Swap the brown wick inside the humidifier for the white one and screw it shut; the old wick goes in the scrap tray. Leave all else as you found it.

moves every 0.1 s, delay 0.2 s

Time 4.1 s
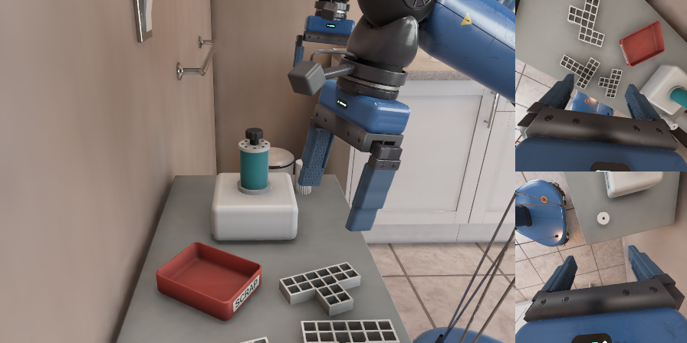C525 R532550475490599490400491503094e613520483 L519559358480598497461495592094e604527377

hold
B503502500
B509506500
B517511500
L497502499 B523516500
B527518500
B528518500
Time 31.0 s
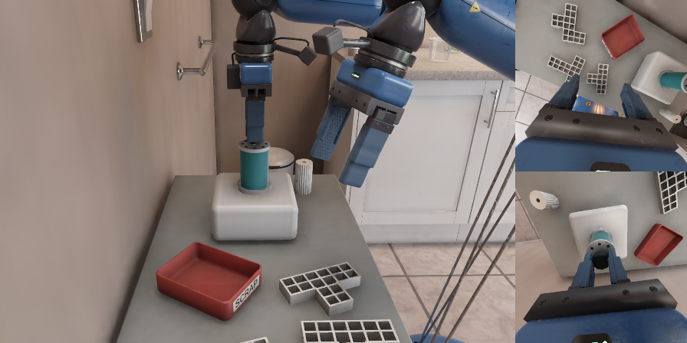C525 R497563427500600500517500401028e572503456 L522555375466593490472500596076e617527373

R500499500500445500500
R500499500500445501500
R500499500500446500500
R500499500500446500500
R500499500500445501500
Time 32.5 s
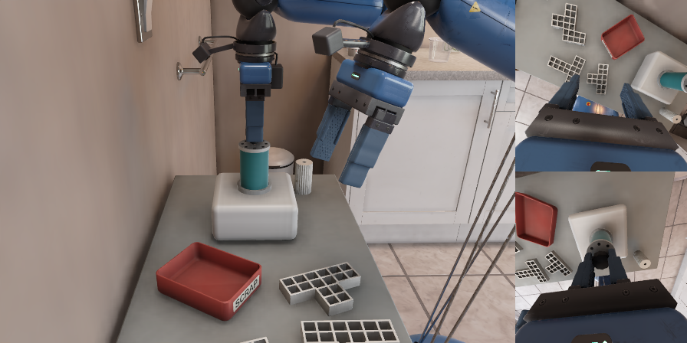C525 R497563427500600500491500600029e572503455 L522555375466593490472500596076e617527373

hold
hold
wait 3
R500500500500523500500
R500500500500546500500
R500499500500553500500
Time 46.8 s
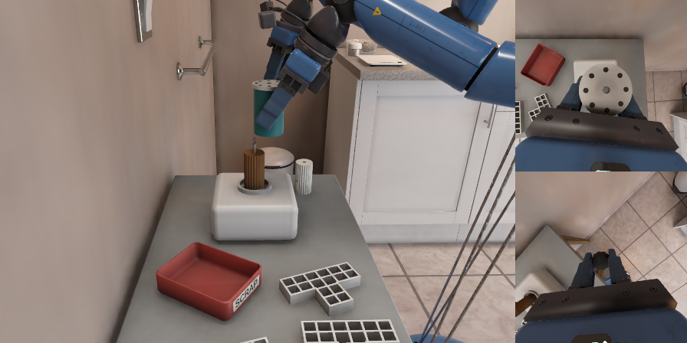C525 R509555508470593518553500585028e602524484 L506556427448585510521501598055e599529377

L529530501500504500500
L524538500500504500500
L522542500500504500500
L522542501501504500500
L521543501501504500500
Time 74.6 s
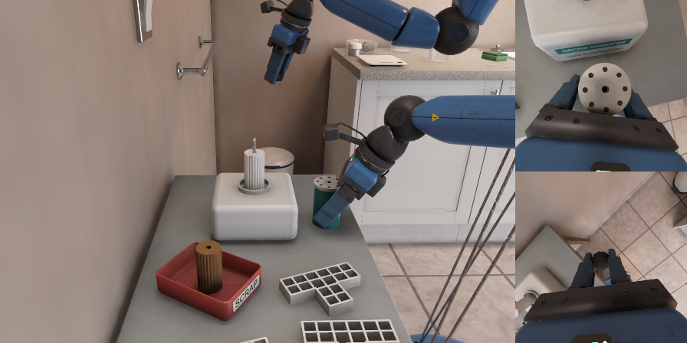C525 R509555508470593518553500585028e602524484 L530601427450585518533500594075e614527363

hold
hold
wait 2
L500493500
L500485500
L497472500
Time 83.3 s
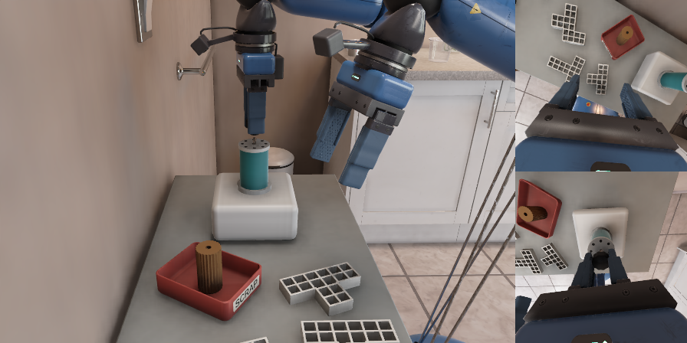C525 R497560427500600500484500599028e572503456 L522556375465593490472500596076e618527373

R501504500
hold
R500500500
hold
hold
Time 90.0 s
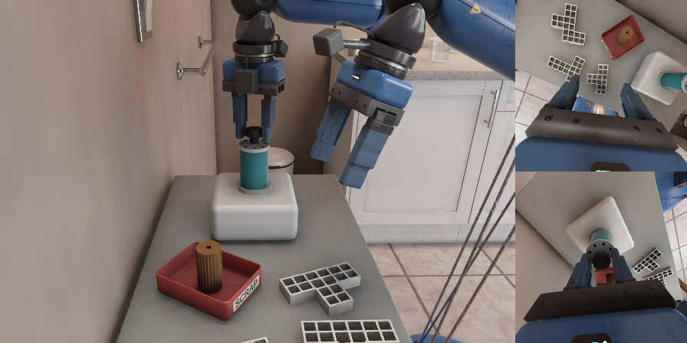C525 R497563427501600500597499475038e571502455 L522556375465593490472500596076e618527373

R501500500501446500500
R500500500500446500500
R500500500500446500500
R500500501500445500500
R500500500500445500500
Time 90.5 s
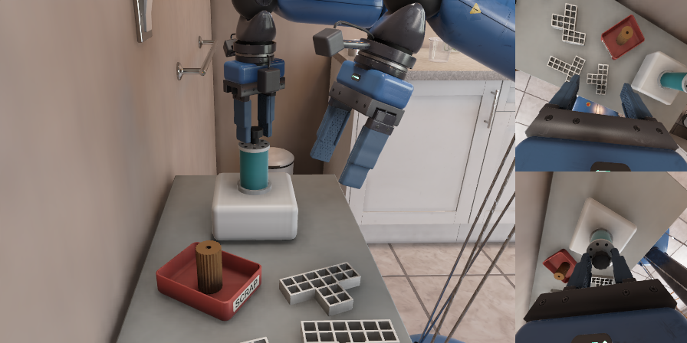C525 R497563427500600500563500578038e572503455 L522556375465593490472500596076e618527373

R500499500500449500462
R500499500500467500500
R500500500500486500500
R500500500500496500500
hold
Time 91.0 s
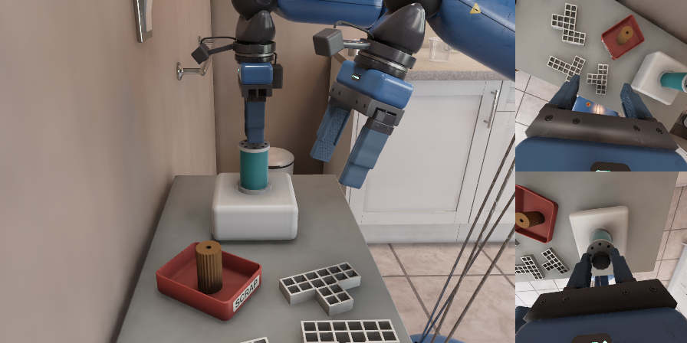C525 R497563427500600500487500599038e572503455 L522556375465593490472500596076e618527373

hold
hold
hold
hold
R501500500500523500500
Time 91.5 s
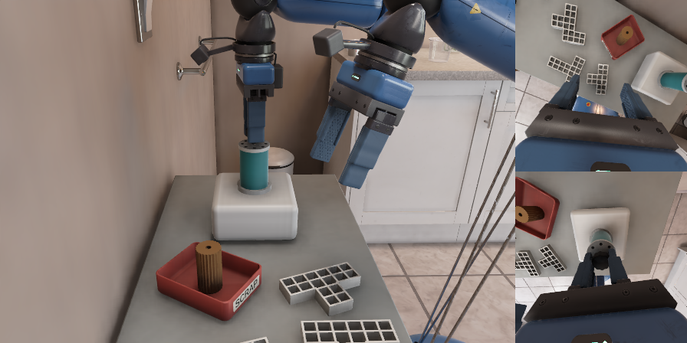C525 R497563427500600500484500599028e572503455 L522556375465593490472500596076e618527373

R501500500500546500500
R501500500500554500500
R501500500500554500500
R501500500500554500500
R500500500500554500500
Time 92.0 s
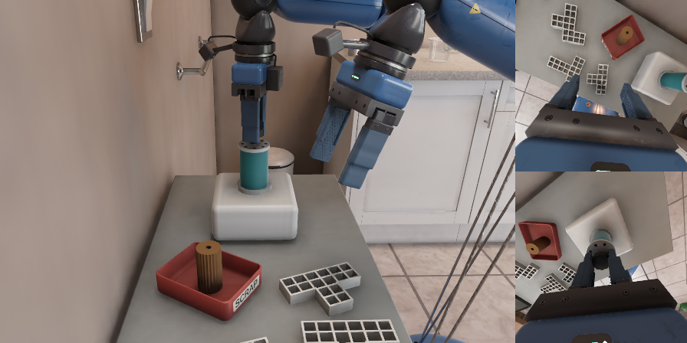C525 R497563427500600500538500592028e572503455 L522556375465593490472500596076e618527373

R500500500500554500500
R500500500500554500500
R500500500500554500500
R500500500500555500500
R500500500500555500500
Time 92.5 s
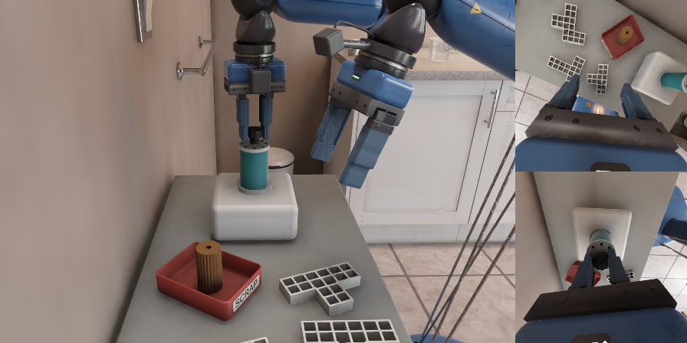C525 R497563427501600500600499504028e572503455 L522556375465593490472500596076e618527373

R500500500500554500500
R500500500500554500500
R500500500500554500500
R500500500500554500500
R499500500500554500500
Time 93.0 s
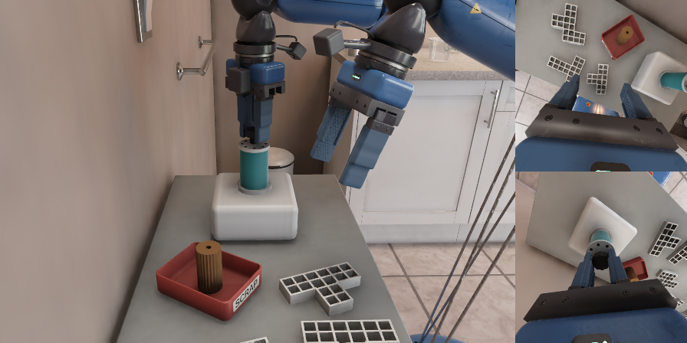C525 R497563427500600500553500415028e572503455 L522556375465593490472500596076e618527373

R499500500500555500500
R499500500500555500500
R499500500500554500500
R499500501500554500500
R500500501500555500500
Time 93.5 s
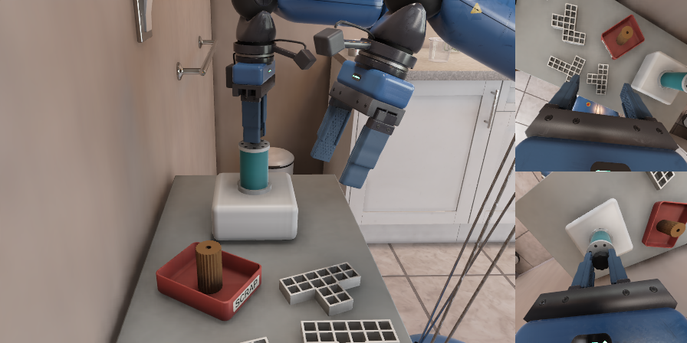C525 R497563427500600500454500411028e572503456 L522556375465593490472500596076e618527373

R500500501500555500500
R500500501500554500500
R500500501500554500500
R500500501500554500500
R500500501500555500500
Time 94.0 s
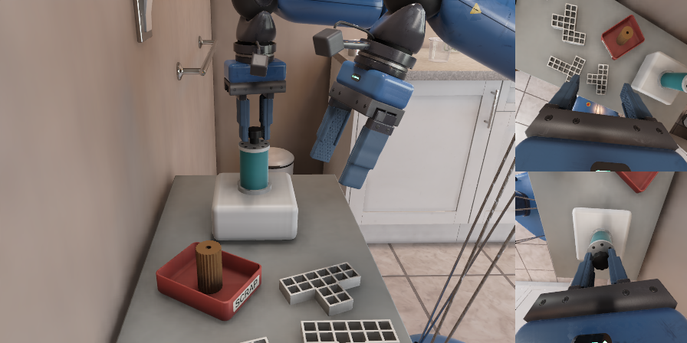C525 R497563427500600500401500485028e572503456 L522556374465593490472500596076e618527373

R500500501500554500500
R500500501500551499510
R500500501500534499500
R500500501500515500500
hold
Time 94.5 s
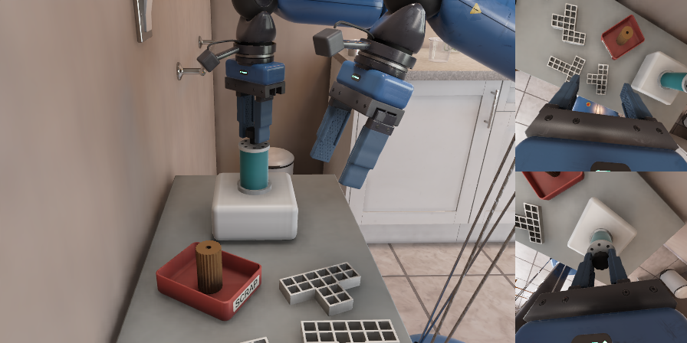C525 R497563427500600500435500576028e572503455 L522556375465593490472500596076e618527373

hold
hold
hold
hold
hold
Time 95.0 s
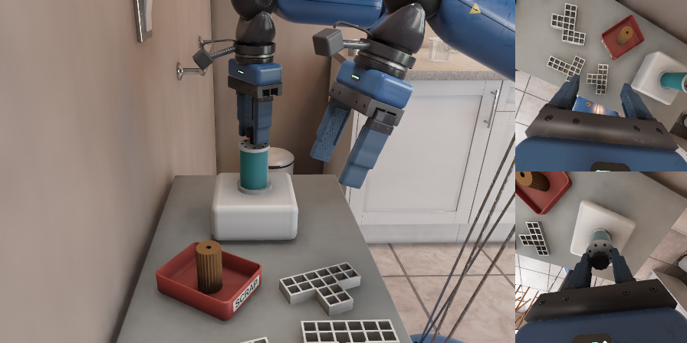C525 R497564427500600500446500584038e572503456 L522556375465593490472500596076e618527373

hold
R501500500500477500500
R501500500500454500500
R500500500500447500500
R500499500500446500500
R500499500500445500500
R500500500500446500500
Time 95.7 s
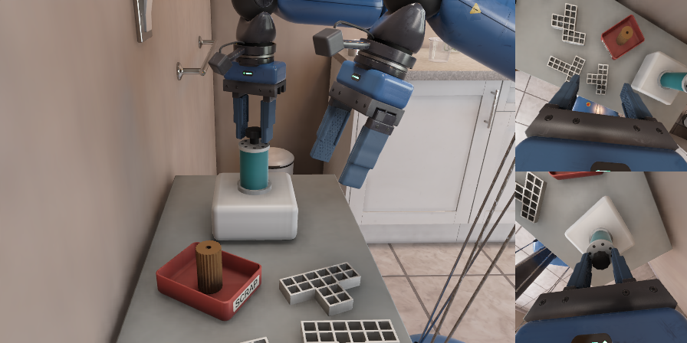C525 R497564427500600500406500534038e572503456 L522556375465593490472500596076e618527373

R500500500500446500500
R500500500500446500500
R500500500500446500500
R500499500500445500500
R500499500500445500500
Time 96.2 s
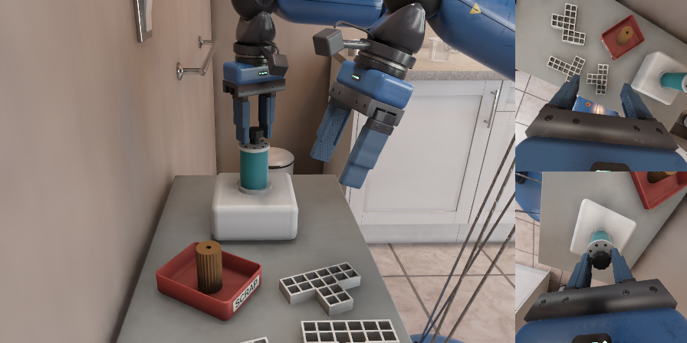C525 R497564427500600500423500436038e572503456 L522556375465593490472500596076e618527373

R501500500500446500500
R501500500500446500500
R500500500500446500500
R500499500500446500500
R500499500500446500500
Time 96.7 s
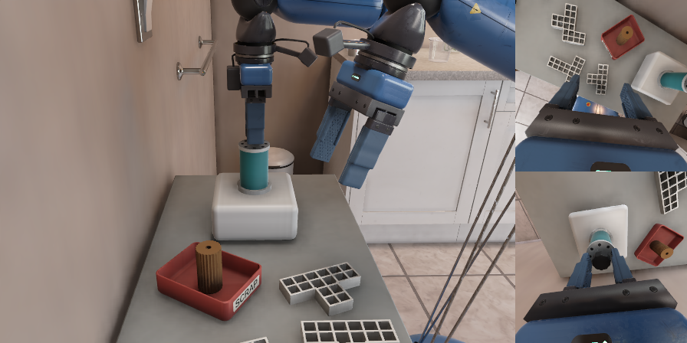C525 R497564427500600500517500401038e572503456 L522556375465593490472500596076e618527373

R500500500500446501500
R500500500500446501500
R501500500501445500500
R500500500501445500500
R500500500500446500500
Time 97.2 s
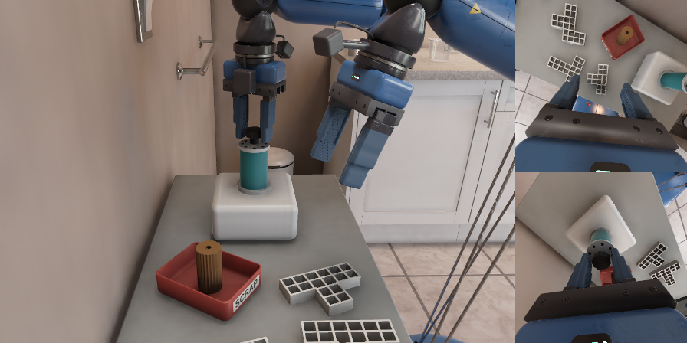C525 R497564427500600500594500465038e572503456 L522556375465593490472500596076e618527373

R500499500500446500500
R500499500500446500500
R500500500500446500500
R500500500500446500500
R500499500500446500500
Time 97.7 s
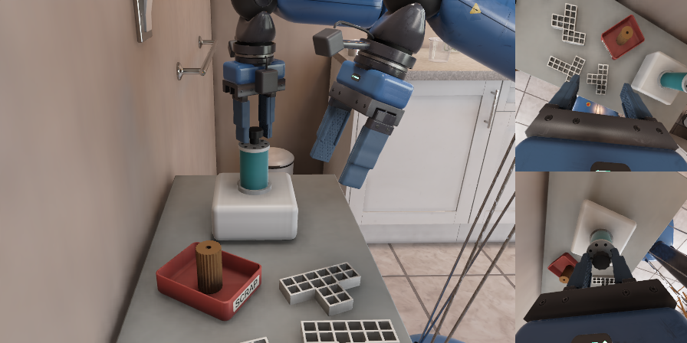C525 R497564427500600500578500563038e572503455 L522556375465593490472500596076e618527373

R500499500500446500500
R500500500500449500462
R501500500500466500500
R501500500500485500500
hold
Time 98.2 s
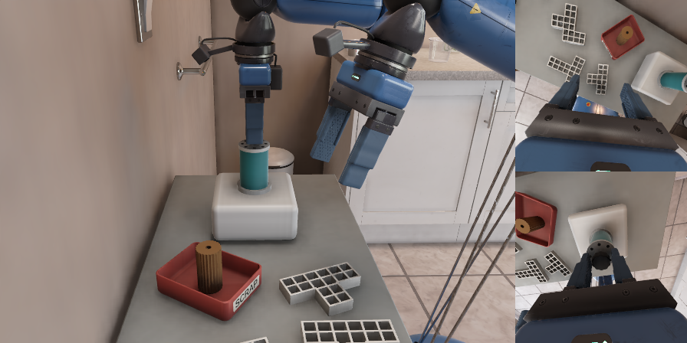C525 R497564427500600500491500600038e571502455 L522556375465593490472500596076e618527373

hold
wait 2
R500500500500523500500
R500500500500546500500
R500500500500554500500
R500500500500554500500
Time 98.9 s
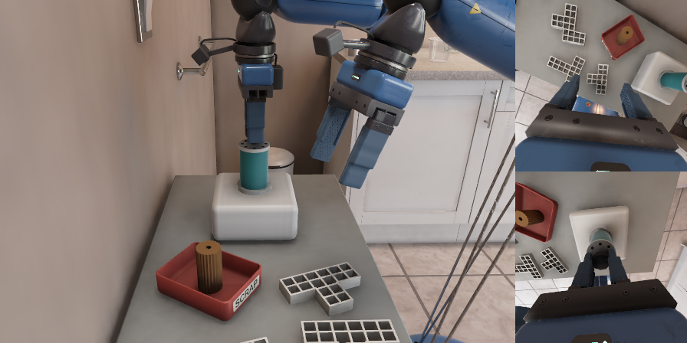C525 R497564427500600500498500600028e572503455 L522556375465593490472500596076e618527373

R500500500500555500500
R500500500500554500500
R500500500500554500500
R500500500500554500500
R500500500500554500500
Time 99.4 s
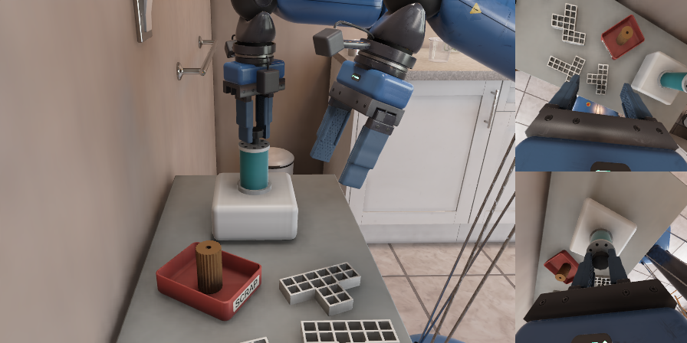C525 R497564427500600500590500543028e572503455 L522556375465593490472500596076e618527373

R500500500500555500500
R500500500500555500500
R500500500500554500500
R500500500500554500500
R500500500500555500500
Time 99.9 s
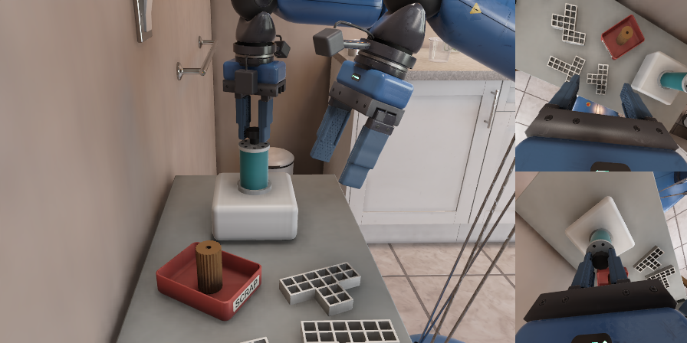C525 R497564427500600500588500452028e572503455 L522556375465593490472500596076e618527373

R500500500500554500500
R500500500500554500500
R500500500500555500500
R500500500500555500500
R500500500500554500500
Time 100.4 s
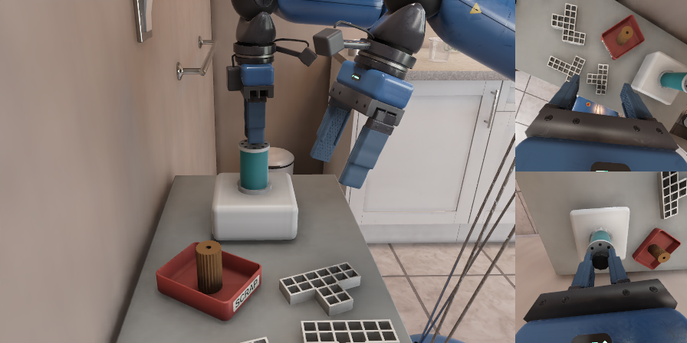C525 R497564427500600500493500400028e572503455 L522556375465593490472500596076e618527373

R500500500500554500500
R500500500500554500500
R500500500500554500500
R500500500500555500500
R500500500500555500500
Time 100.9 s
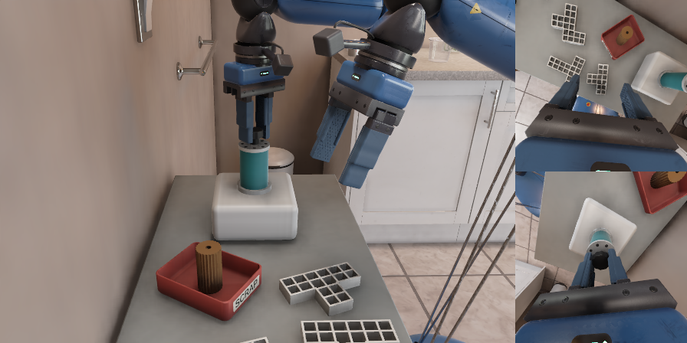C525 R497564427500600500416500446028e572503455 L522556375465593490472500596076e618527373

R500500500500554500500
R500500500500554500500
R500500500500554500500
R500500500500551500510
R500500500500534500500
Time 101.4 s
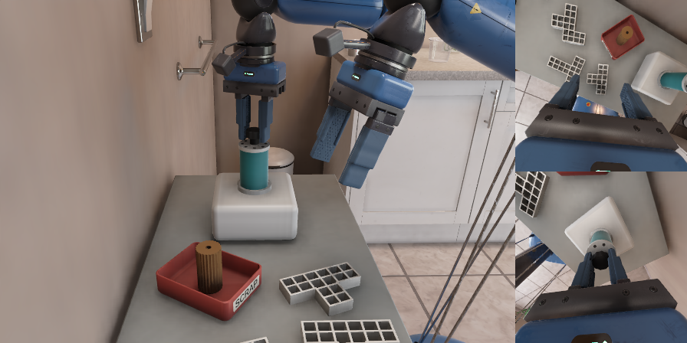C525 R497564427500600500411500546028e572503455 L522556375465593490472500596076e618527373

R500500500500515500500
hold
hold
hold
hold
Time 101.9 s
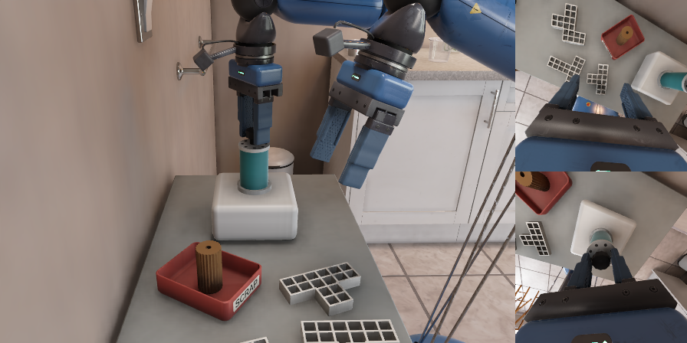C525 R497564427500600500447500585038e572503455 L522556375465593490472500596076e618527373

hold
R500500500500477500500
R500500500500454500500
R500500500500446500500
R500500500500446500500
R501499500500446500500
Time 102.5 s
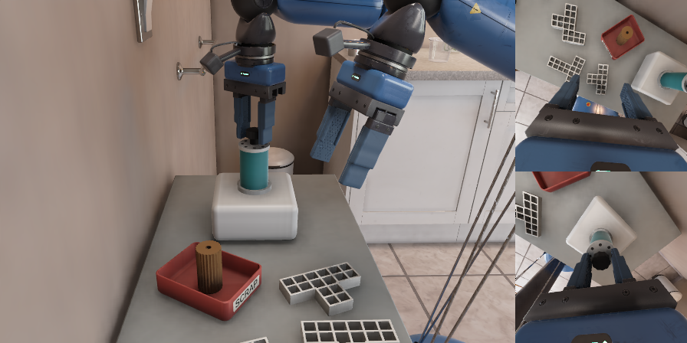C525 R497564427500600500415500553038e572503455 L522556375465593490472500596076e618527373

R501499500500446500500
R500500500500446500500
R500500501500446500500
R500500501500445500500
R500500500500445500500
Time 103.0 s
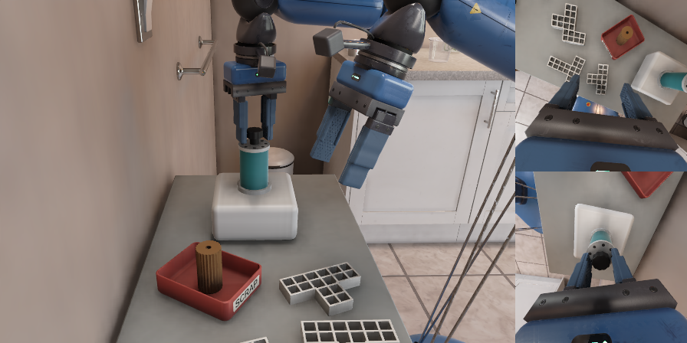C525 R497564427500600500412500453038e572503455 L522556375465593490472500596076e618527373

R500500500500446500500
R500499500500446500500
R501500500501446500500
R501500500501446500500
R500500500500445500500
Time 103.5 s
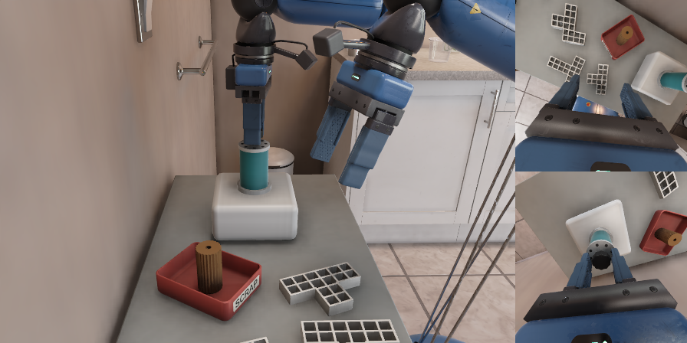C525 R497564427500600500506500400038e572503456 L522556375465593490472500596076e618527373

R500499500500446500500
R500499500500446500500
R500500500500445500500
R500500500500446500500
R500500500500446500500
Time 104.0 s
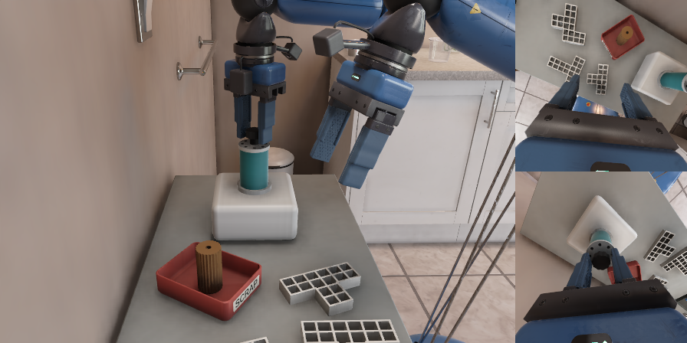C525 R497564427500600500584500446038e572503456 L522556375465593490472500596076e618527373

R500499500500446500500
R500499500500446500500
R500500500500446501500
R500500500500445501500
R501500500500446500500
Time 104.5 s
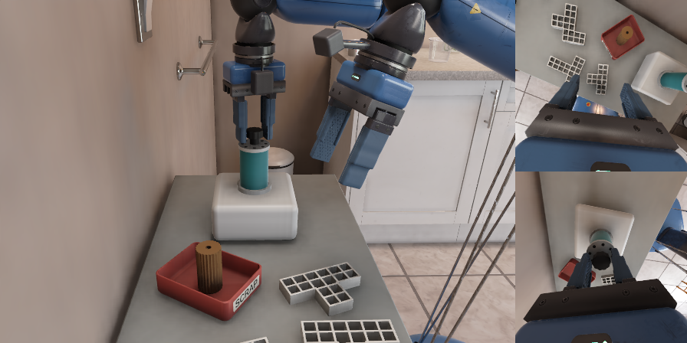C525 R497564427500600500589500546038e572503456 L522556375465593490472500596076e618527373

R501499500500446500500
R500500500500446500500
R500500500500449500462
R500499500500466500500
R500499500500485500500
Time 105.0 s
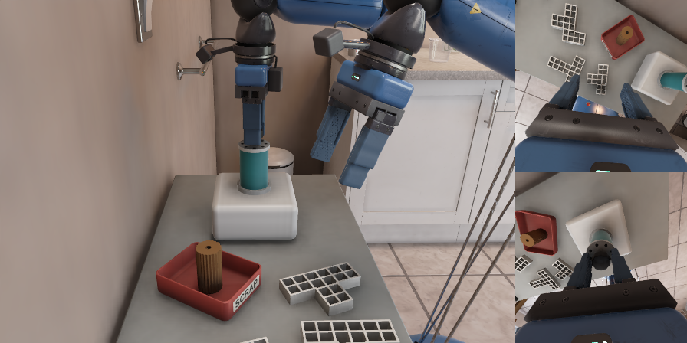C525 R497564427500600500506500600038e572503456 L522556375465593490472500596076e618527373

hold
hold
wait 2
R500500500500523500500
R500500500500546500500
R500500500500554500500
